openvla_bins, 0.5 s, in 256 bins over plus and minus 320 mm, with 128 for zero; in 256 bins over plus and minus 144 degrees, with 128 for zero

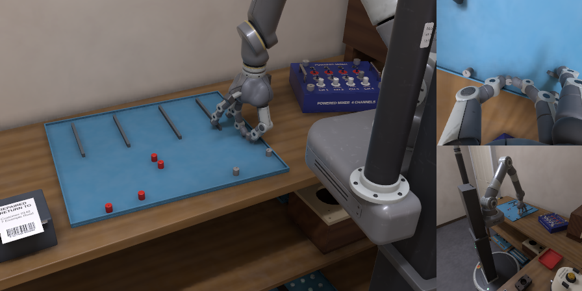R 82 -37 1365, -4 82 57, -70 -43 57, 10, tips 0 -19 175, 30 103 172, 0 15 177, -30 103 173. Base. Camera 1549, 0 -84 -55

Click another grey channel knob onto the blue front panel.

142 94 120 128 128 128 0 128 128 128 128 126 129 128 128 128 128 126 128 128 128 128
